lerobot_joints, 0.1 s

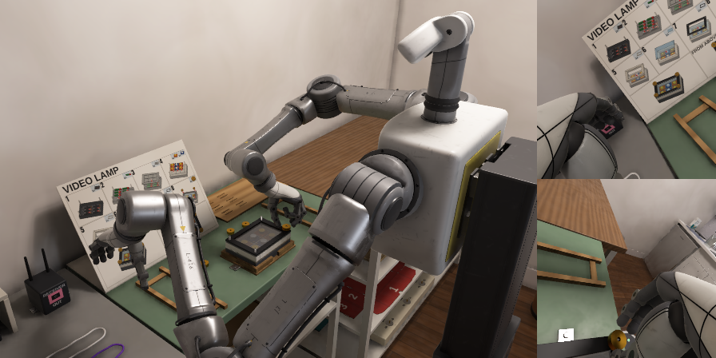R joints 85 24 -97 85 -75 100 22, 462 -49 90, -2 0 -100, -60 -80 1, 28, tips 15 29 134, 25 73 136, 7 72 135, -11 43 70. L joints 9 46 6 127 41 -93 25, 541 440 162, 0 0 -100, -100 0 0, 104, tips 7 24 126, 25 -126 126, 7 -126 127, -11 -127 123. Torso joints 798. Base. Camera -246 914 830, 56 -70 -45, -78 -63 1
{"right_j1.pos": 85.4, "right_j2.pos": 24.4, "right_j3.pos": -96.9, "right_j4.pos": 84.6, "right_j5.pos": -75.1, "right_j6.pos": 100.0, "right_j7.pos": 21.6, "right_grip.pos": 27, "right_thumb_x.pos": 15.0, "right_thumb_y.pos": 28.7, "right_thumb_z.pos": 134.1, "right_index_x.pos": 25.3, "right_index_y.pos": 72.8, "right_index_z.pos": 135.5, "right_middle_x.pos": 6.5, "right_middle_y.pos": 72.5, "right_middle_z.pos": 135.4, "right_ring_x.pos": -11.0, "right_ring_y.pos": 43.1, "right_ring_z.pos": 70.4, "left_j1.pos": 8.8, "left_j2.pos": 46.3, "left_j3.pos": 5.6, "left_j4.pos": 127.4, "left_j5.pos": 41.5, "left_j6.pos": -92.6, "left_j7.pos": 24.9, "left_grip.pos": 100, "left_thumb_x.pos": 7.1, "left_thumb_y.pos": 23.7, "left_thumb_z.pos": 126.4, "left_index_x.pos": 24.9, "left_index_y.pos": -125.6, "left_index_z.pos": 126.1, "left_middle_x.pos": 6.5, "left_middle_y.pos": -126.1, "left_middle_z.pos": 126.7, "left_ring_x.pos": -11.3, "left_ring_y.pos": -126.8, "left_ring_z.pos": 123.2, "t1.pos": 798.3, "forward.pos": 0.0, "left.pos": 0.0, "turn_left.pos": 0.0}

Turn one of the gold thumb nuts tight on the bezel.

{"right_j1.pos": 91.7, "right_j2.pos": 22.0, "right_j3.pos": -101.1, "right_j4.pos": 92.9, "right_j5.pos": -85.7, "right_j6.pos": 99.7, "right_j7.pos": 3.8, "right_grip.pos": 27, "right_thumb_x.pos": 15.2, "right_thumb_y.pos": 28.3, "right_thumb_z.pos": 134.1, "right_index_x.pos": 25.2, "right_index_y.pos": 72.9, "right_index_z.pos": 135.5, "right_middle_x.pos": 6.5, "right_middle_y.pos": 72.7, "right_middle_z.pos": 135.5, "right_ring_x.pos": -11.0, "right_ring_y.pos": 43.1, "right_ring_z.pos": 70.2, "left_j1.pos": 9.4, "left_j2.pos": 46.7, "left_j3.pos": 5.9, "left_j4.pos": 127.7, "left_j5.pos": 42.2, "left_j6.pos": -93.4, "left_j7.pos": 25.3, "left_grip.pos": 100, "left_thumb_x.pos": 7.2, "left_thumb_y.pos": 23.1, "left_thumb_z.pos": 126.1, "left_index_x.pos": 24.9, "left_index_y.pos": -125.7, "left_index_z.pos": 126.1, "left_middle_x.pos": 6.5, "left_middle_y.pos": -125.5, "left_middle_z.pos": 127.0, "left_ring_x.pos": -11.2, "left_ring_y.pos": -126.4, "left_ring_z.pos": 123.1, "t1.pos": 790.9, "forward.pos": 0.2, "left.pos": 0.0, "turn_left.pos": 0.0}
